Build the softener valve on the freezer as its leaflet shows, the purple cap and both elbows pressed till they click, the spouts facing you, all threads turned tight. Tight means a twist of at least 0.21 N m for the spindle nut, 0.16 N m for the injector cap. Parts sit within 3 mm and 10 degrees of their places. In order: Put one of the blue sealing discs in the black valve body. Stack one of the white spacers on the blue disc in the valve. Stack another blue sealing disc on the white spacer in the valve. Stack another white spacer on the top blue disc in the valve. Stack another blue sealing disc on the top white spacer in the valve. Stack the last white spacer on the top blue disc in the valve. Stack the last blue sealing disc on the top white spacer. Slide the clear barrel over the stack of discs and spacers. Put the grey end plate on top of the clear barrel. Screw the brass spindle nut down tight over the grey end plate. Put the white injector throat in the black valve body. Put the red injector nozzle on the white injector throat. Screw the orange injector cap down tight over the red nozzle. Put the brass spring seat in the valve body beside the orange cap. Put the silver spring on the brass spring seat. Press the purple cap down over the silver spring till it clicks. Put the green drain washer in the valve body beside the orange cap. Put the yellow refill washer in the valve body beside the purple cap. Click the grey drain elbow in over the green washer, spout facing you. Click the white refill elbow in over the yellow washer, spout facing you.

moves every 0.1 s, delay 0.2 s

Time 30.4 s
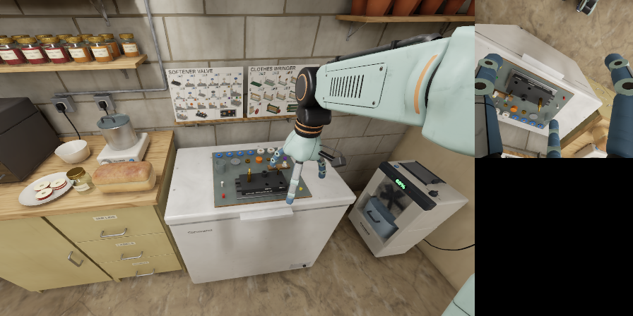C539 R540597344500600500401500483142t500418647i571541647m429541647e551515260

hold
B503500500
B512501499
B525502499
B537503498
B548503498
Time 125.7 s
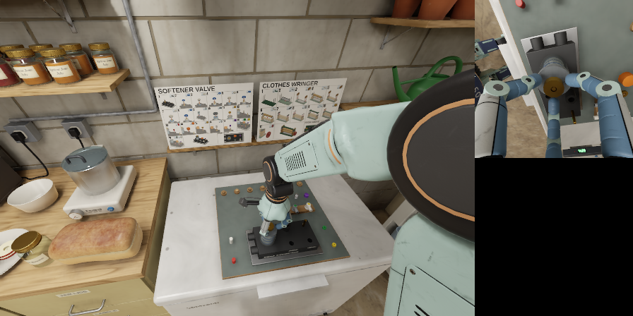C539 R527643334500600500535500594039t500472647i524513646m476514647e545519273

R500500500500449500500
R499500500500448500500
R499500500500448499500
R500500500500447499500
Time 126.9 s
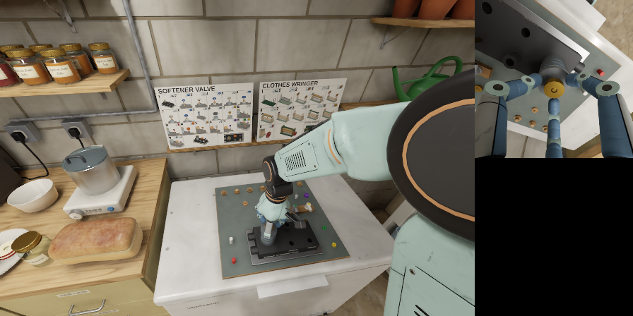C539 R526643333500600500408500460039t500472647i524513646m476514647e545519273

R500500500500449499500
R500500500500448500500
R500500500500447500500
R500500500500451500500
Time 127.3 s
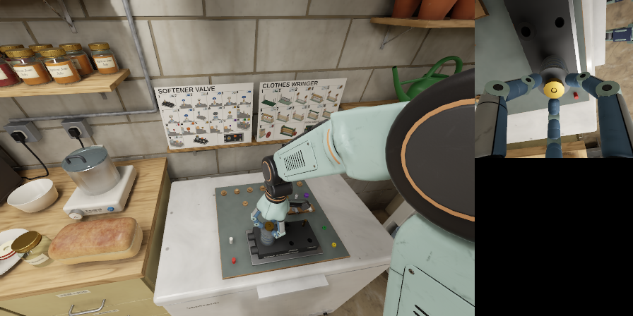C539 R526643334500600500462500408039t500472647i524513646m476514647e545520274

R499500500500470500500
R500500500500489500500
hold
hold
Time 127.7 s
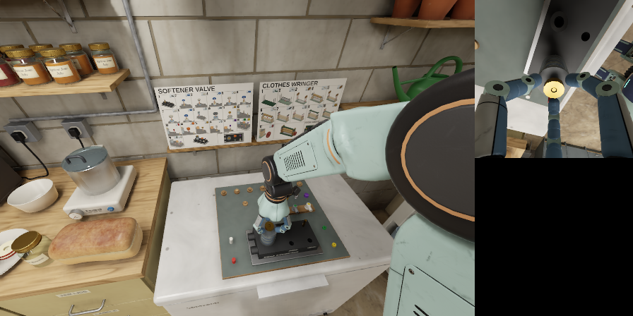C539 R526642334501600500508500400039t500472647i524513646m476514647e545520274

Rt500505500i496498500m504498500
hold
R499500499t500505500i496498500m504497500
Rt500505500i496498500m504497500
R500500500t500505500i496498500m504497500
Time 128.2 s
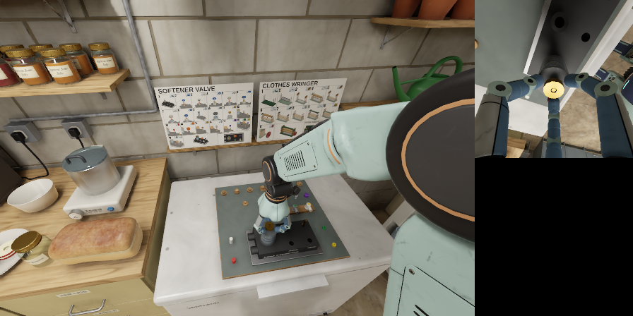C539 R526642334501600500507500400031t500477647i521512646m479512647e545519273

Rt500500499i496498500m504498500
Rt500502499i499499499m501499499
Rt500506497i495497497m506497497
Rt500511496i490494495m511494494
Rt500513495i487492493m514492493
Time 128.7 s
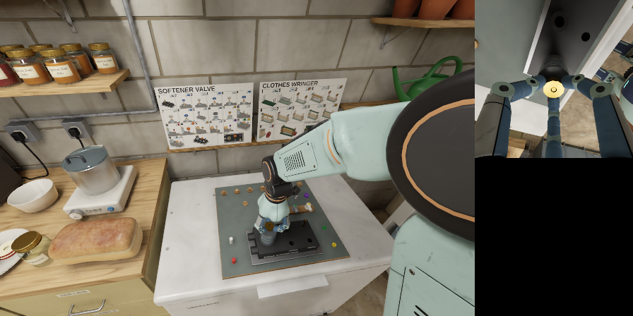C539 R526642333500600500507500400026t500479647i518510646m482510647e545519273

R500500500500503500500
R500500499500521500500t500510496i489493495m511494495
R500500499500541500500t500508497i491495496m509495496
R501500499500551500500
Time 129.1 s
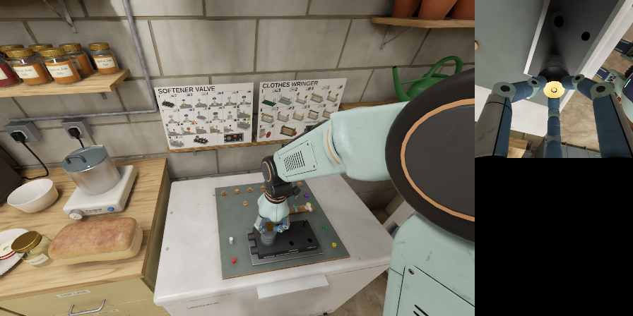C539 R526643333500600500495500400023t500480646i517510646m483510646e545520273

R501500500500552500500t500509496i490494495m510494495
R500500499500553500500t500511495i489493494m512493494
R500500499500552500500i487492493m513492493
R500500499500553501500
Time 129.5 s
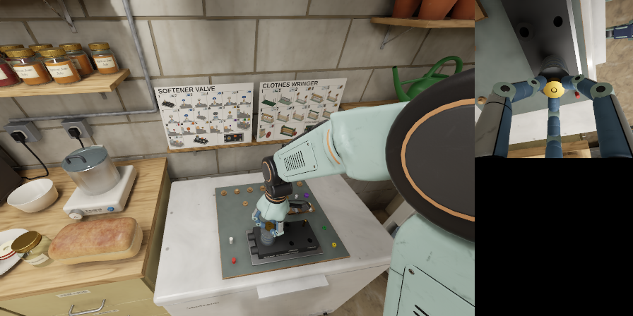C539 R526643333501600500427500431024t500480646i517510646m483510646e545519273

R500500499500552501500t500511495i488493494
R500500500500552500500
R500500500500551500500
R500500499500553500500
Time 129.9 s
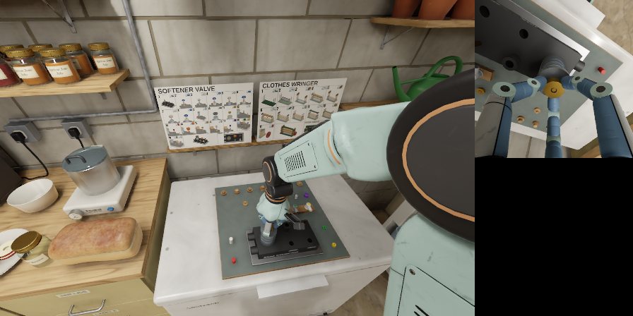C539 R526643333500600500400500502023t500480646i517510646m483509646e545520273

R500500499500552500500
R500500500500553500500
R500500500500552501500
R500500500500552501500
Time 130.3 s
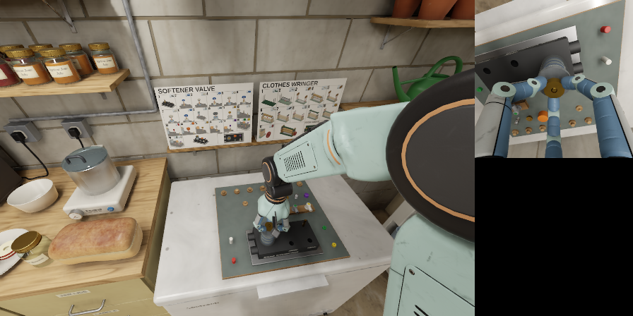C539 R526643333501600500430501572023t500481646i517510646m483510646e545520273

R500500500500552500500
R500500500500552500500
R500499500500552500500
R500499500500552500500
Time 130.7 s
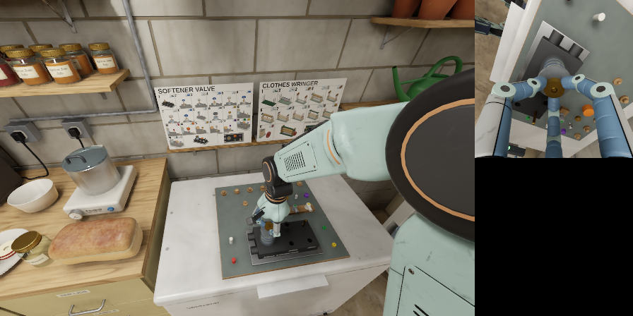C539 R526643333500600500501500600023t500480646i517510646m483510646e545520274

R500500500500553500500
R500500500500552500500
R500500500500552500500
R500500500500553500500
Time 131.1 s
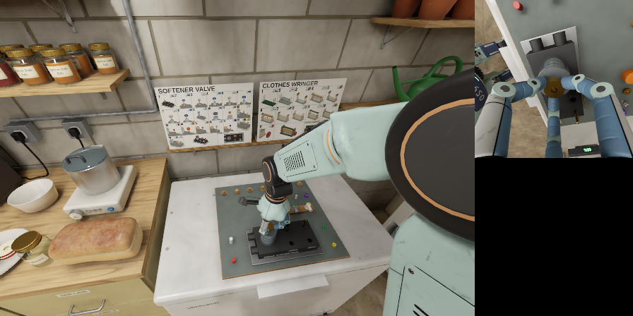C539 R526643333500600499570500571023t500480646i517510646m483510646e545520274

R500500500500552500500
R500500500500551500500
R500500500501552500500
R500500500501552500500
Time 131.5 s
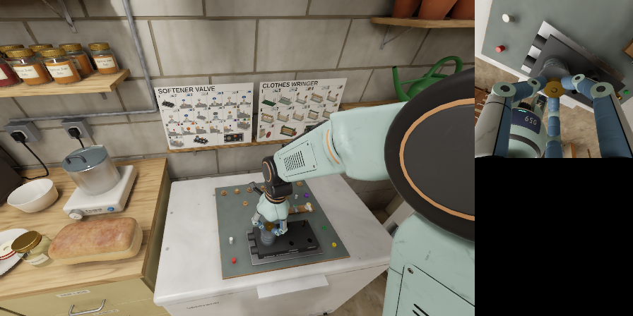C539 R526643333500600499600500500023t500480646i517510646m483510646e545520274

R500500500500552500500
R501500500500552500500
R501500500500549500500
R500499500500531500500
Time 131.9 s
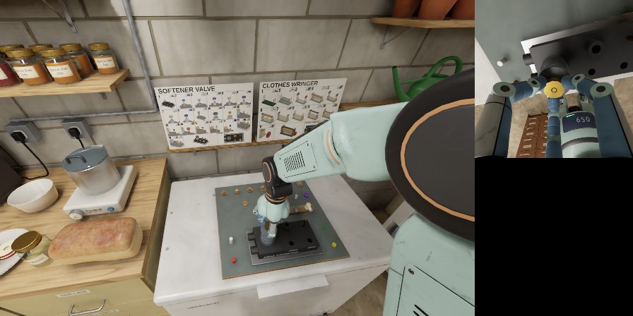C539 R526643333500600500572500431023t500480646i517510646m483510646e545520274

hold
Rt500509497i489493495m511494495
R501500500500500500500t500507497i491494496m509495496
Rt500506498i493496497m507496497
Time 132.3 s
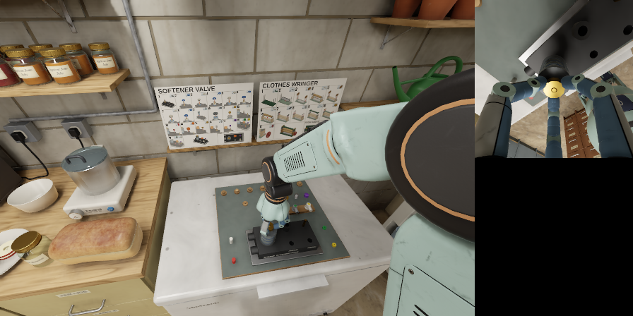C539 R526643334500600500550500414024t500480647i517510646m483510646e545520274

R500499500t500502499i498499499m503499499
R500499500500495500500t500499500i501501500m499500500
R500500500500477500500t500497500i502502500m497501500
R500500500500459500500t500495500i504502500m496502500
R500500500500450500500t500495500i506503500m495504500
R500500500500448500500t500496500i504502500
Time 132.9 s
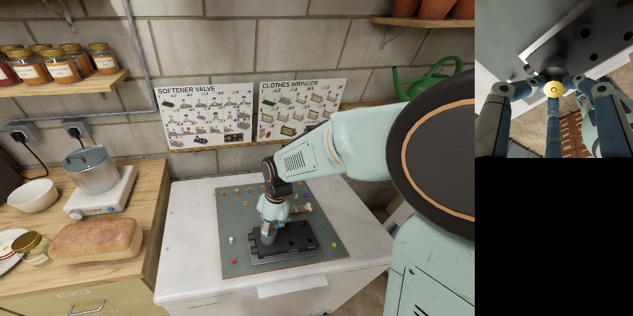C539 R526643333500600500569500427029t500477647i519511646m480510646e545520274

R500500500500448500500m498502500
R501500500500448500500
R501500500500448500500
R500500500500449500500
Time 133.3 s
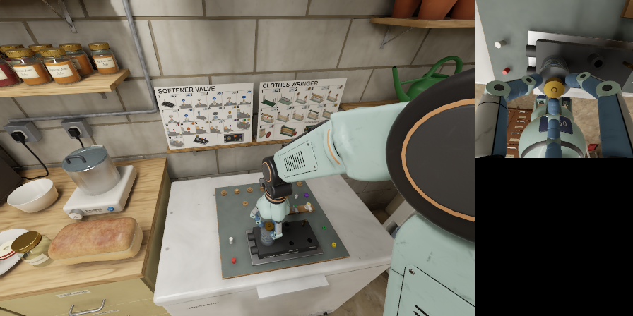C539 R526643333500600500600500496039t500473647i523514646m476514647e545519273

R500500500500447500500
R500500500500448500500
R500500500500448500500
R500500500500448499500
